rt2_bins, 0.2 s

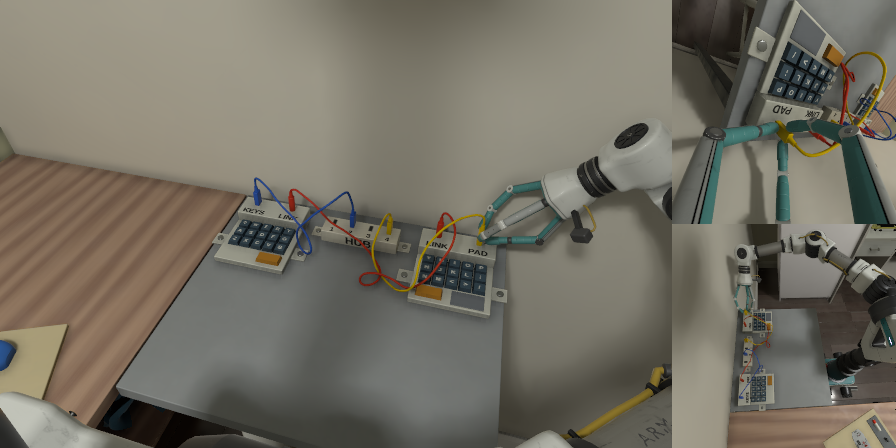R 680 -272 62, 8 63 -77, 11 76 64, 17, tips 0 -15 200, 13 3 197, -15 6 199. Base. Camera -21 -202 673, 71 22 -67, 28 -96 -2

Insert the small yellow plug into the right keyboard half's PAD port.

0 128 127 131 128 128 128 222 128 124 128 131 131 129 125 130 128 128 128 128
